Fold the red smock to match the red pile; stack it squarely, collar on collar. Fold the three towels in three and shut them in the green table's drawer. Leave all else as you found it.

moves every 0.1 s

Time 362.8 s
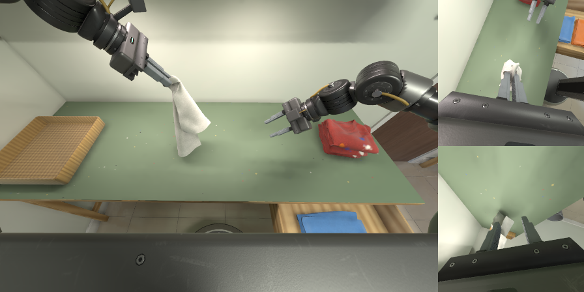C554 R546605345433573511530541414045e639555295 L465557347554581522510519402007e373512300 E500554

R500495500498503503500 L516480497501502498500
R500494500499502503500 L516481497500502498500
R500495500499502503500 L516481497500502498500
R499495500499502503500 L515482497501502498500
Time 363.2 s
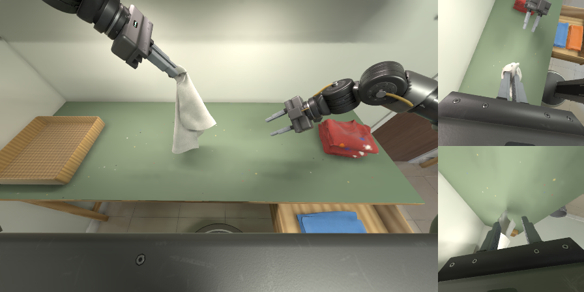C554 R546603345430570512525540412045e640556294 L471550345557580521509519402007e377508301 E500554

R499497500499502502500 L510487498
L504494499
hold
hold
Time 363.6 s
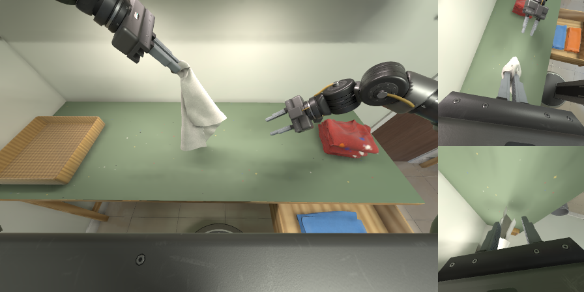C554 R546602345429570513524540412045e640556293 L473547345557579521508520402007e379507302 E500554

hold
hold
hold
hold
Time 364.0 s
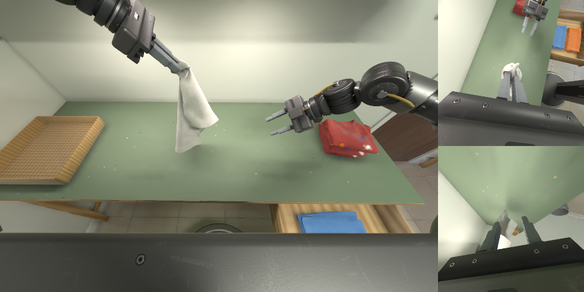C554 R546602345429570513524540412045e640556293 L473547345558579521508520402007e379507302 E500554

hold
hold
hold
hold
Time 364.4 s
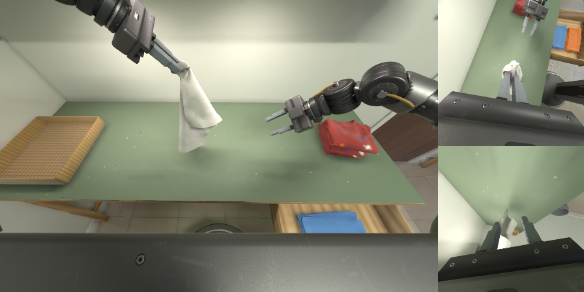C554 R546602345429570513524540412045e640556293 L473547345558579521508520402007e379507302 E500554

hold
hold
hold
hold
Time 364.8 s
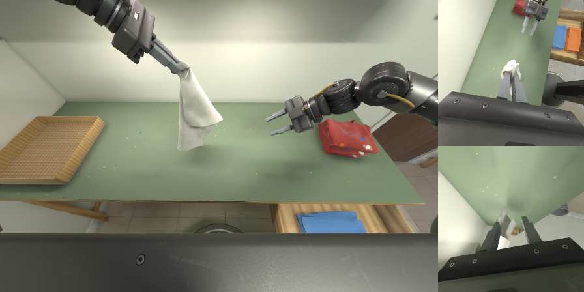C554 R546602345429570513524540412045e640556293 L473547345558579521508520402007e379507302 E500554

hold
hold
hold
hold
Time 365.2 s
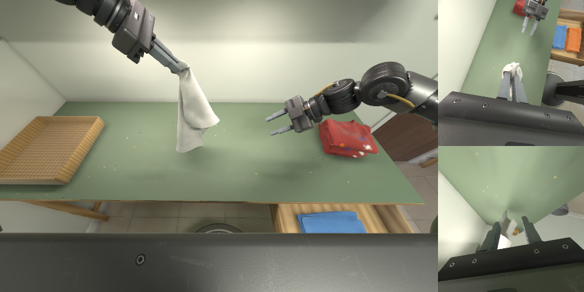C554 R546602345429570513524540412045e640556293 L473547345558579521508520402007e379507302 E500554

hold
hold
hold
hold
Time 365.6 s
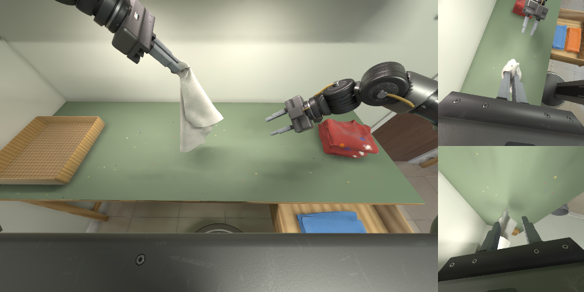C554 R546602345429570513524540412045e640556293 L473547345558579521508520402007e379507302 E500554

hold
hold
hold
hold
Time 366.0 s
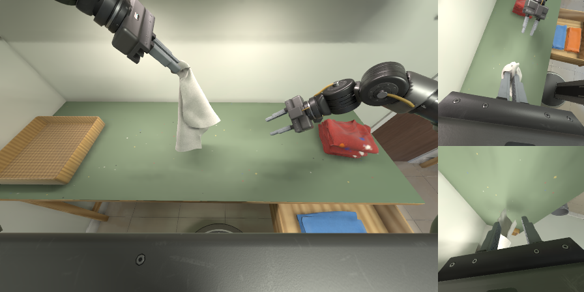C554 R546602345429570513524540412045e640556293 L473547345558579521508520402007e379507302 E500554

hold
hold
hold
hold
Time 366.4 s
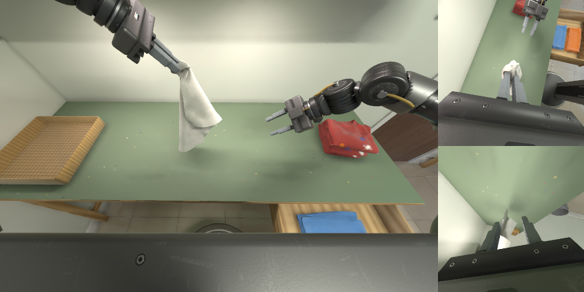C554 R546602345429570513524540412045e640556293 L473547345558579521508520402007e379507302 E500554

hold
hold
hold
hold
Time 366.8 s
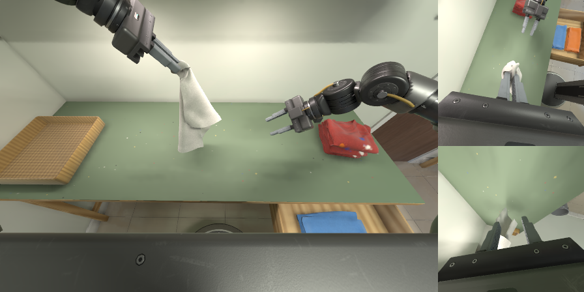C554 R546602345429570513524540412045e640556293 L473547345558579521508520402007e379507302 E500554

hold
hold
hold
hold
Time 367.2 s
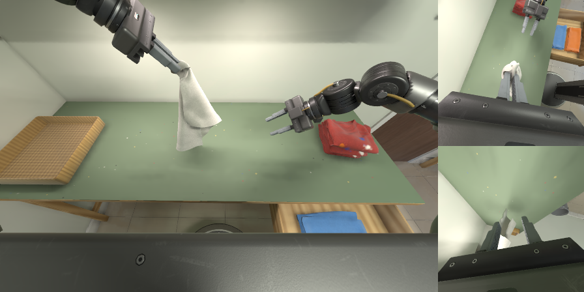C554 R546602345429570513524540412045e640556293 L473547345558579521508520402007e379507302 E500554

hold
hold
hold
hold
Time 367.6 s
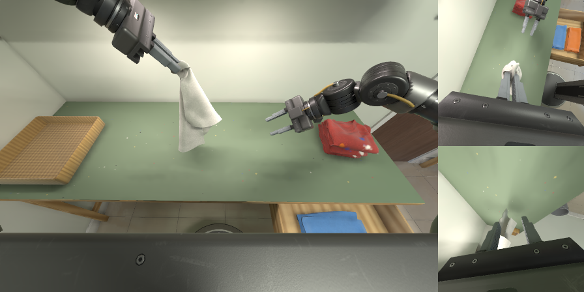C554 R546602345429570513524540412045e640556293 L473547345558579521508520402007e379507302 E500554

hold
hold
hold
hold
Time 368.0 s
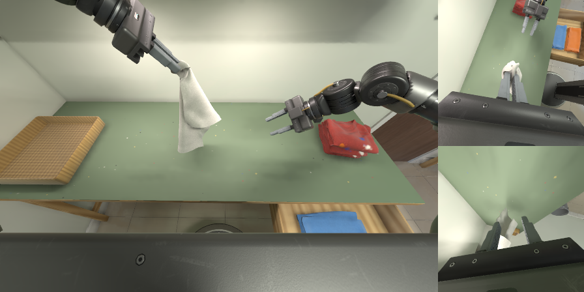C554 R546602345429570513524540412045e640556293 L473547345558579521508520402007e379507302 E500554

hold
hold
hold
hold
